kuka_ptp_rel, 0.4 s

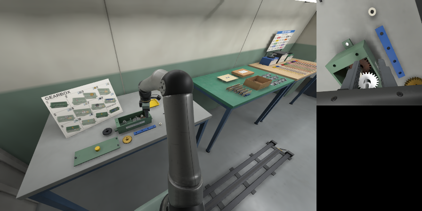R joints 21 30 17 93 -10 58 -68, 576 -80 103, 0 0 -100, -92 39 0, 33. Torso joints 487. Base. Camera 10 112 651, 70 -35 -62, -45 -90 0

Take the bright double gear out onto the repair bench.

PTP_REL {A1 -7.87, A2 6.29, A3 0.00, A4 -7.29, A5 -1.66, A6 1.26, A7 7.54}
